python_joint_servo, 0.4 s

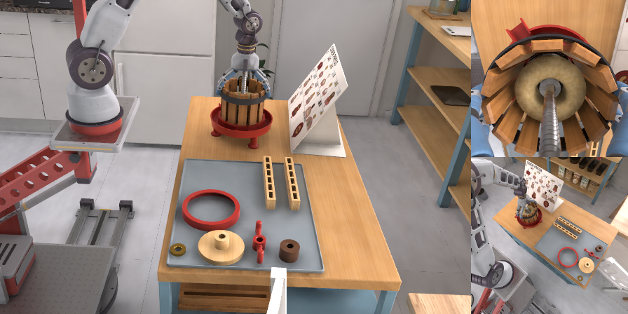R joints -22 27 113 0 40 22, 695 190 170, 0 0 -100, 100 0 0, 126, tips 19 -83 139, 18 85 138, -18 85 138, -18 -84 139. Torso joints 503. Base. Camera 645 -1350 859, 2 85 -53, 100 1 5
arm.servo_j([-0.387, 0.472, 1.969, 0.003, 0.698, 0.382])
arm.gripper.move(0.126)
arm.move_thumb(0.019, -0.083, 0.139)
arm.move_index(0.018, 0.085, 0.138)
arm.move_middle(-0.018, 0.085, 0.138)
arm.move_ring(-0.018, -0.084, 0.139)
torso.move(0.503)
base.move(0.000, 0.000, 0.000)

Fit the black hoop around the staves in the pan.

arm.servo_j([-0.387, 0.478, 1.972, 0.004, 0.687, 0.382])
arm.move_thumb(0.019, -0.085, 0.139)
arm.move_index(0.018, 0.085, 0.139)
arm.move_middle(-0.018, 0.085, 0.139)
arm.move_ring(-0.018, -0.084, 0.140)
